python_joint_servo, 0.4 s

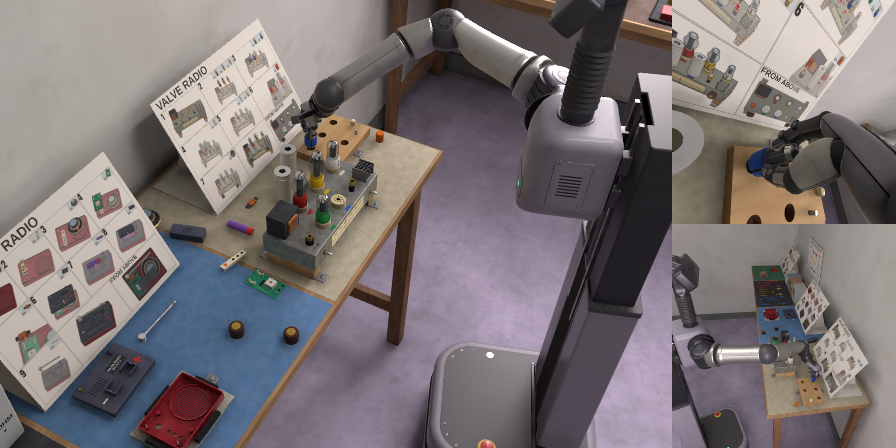R joints 104 36 48 75 -109 -67 106, 610 -281 74, 0 0 -100, 51 -86 0, 20, tips 13 23 104, 20 56 105, 5 56 105, -8 34 52. Torso joints 768. Base. Camera 311 1227 1289, 11 -70 -71, -99 -16 1
arm.servo_j([1.817, 0.637, 0.842, 1.313, -1.906, -1.164, 1.859])
arm.gripper.move(0.020)
arm.move_thumb(0.013, 0.023, 0.104)
arm.move_index(0.020, 0.056, 0.105)
arm.move_middle(0.005, 0.056, 0.105)
arm.move_ring(-0.008, 0.034, 0.052)
torso.move(0.768)
base.move(0.000, 0.000, 0.000)

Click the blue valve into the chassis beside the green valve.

arm.servo_j([2.074, 0.741, 0.877, 1.497, -1.843, -1.228, 1.600])
arm.gripper.move(0.005)
arm.move_thumb(0.015, 0.045, 0.096)
arm.move_index(0.018, 0.044, 0.102)
arm.move_middle(0.005, 0.045, 0.101)
arm.move_ring(-0.008, 0.034, 0.049)
torso.move(0.767)
